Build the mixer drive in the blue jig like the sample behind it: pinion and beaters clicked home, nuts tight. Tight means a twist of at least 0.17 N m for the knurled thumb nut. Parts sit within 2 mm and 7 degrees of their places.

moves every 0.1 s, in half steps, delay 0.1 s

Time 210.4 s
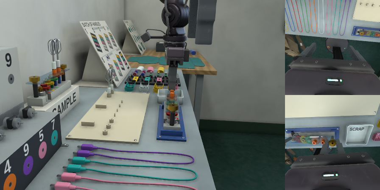C517 R523552440500600500505500600033e567459494 L520507347500600500509500600110e554386299

R502498498500492500500
R502500498500452500500e491490496
R502500498500408500500
R502498498500390500500
R502498500500386500500
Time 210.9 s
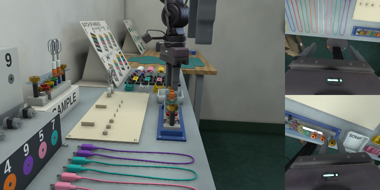C517 R523552440500600500450500586029e566457494 L520507347500600500509500600110e554386299

R502498500500386500500e493490497
R502498500500386500500
R502498498500386502500
R502498498500386502500e493488497
R502498500502386500500
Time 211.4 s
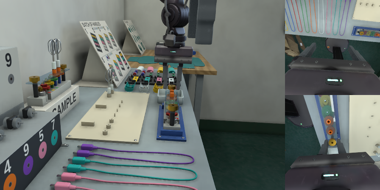C517 R523552440500600499400500495029e565455494 L520507347500600500509500600110e554386299

R502498498502386500500
R502498498500388500500
R502498498498388500500e496488499
R502498500500386502500
R504498499500384502500
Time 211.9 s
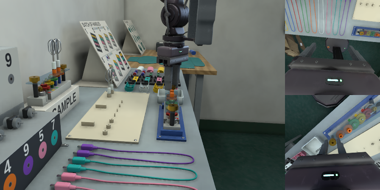C517 R523552440500600500458500409029e564452493 L520507347500600500509500600110e554386299

R503498497500386500500e493490495
R502498498500386500500
R500500500500386500500e491486496
R502500500500386500500
R502498498500386502500
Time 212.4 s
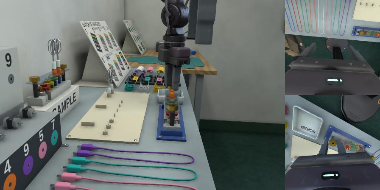C517 R523552440500600500561500421029e562449492 L520507347500600500509500600110e554386299

R503498497500388502500
R502498498500386500500e490484494
R502498500500386500500
R500498500500386500500
R502498498500394500492e488484491
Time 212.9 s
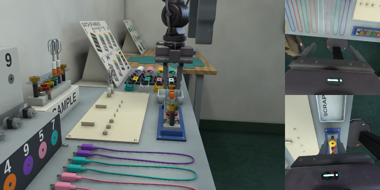C517 R523552440500600500598500518029e561446492 L520507347500600500509500600110e554386299

R502498498500434502500
hold
hold
hold
hold
R502498500500548500496
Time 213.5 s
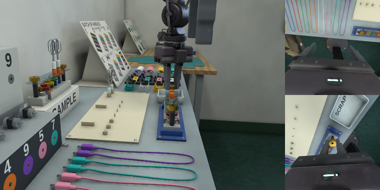C517 R523552440499600500589501545024e561444491 L520507347500600500509500600110e554386299

R502498498500596498500
R502498498500612500500
R502498498500614500500
R502498498500614500500e500512500
R502498498500614500500
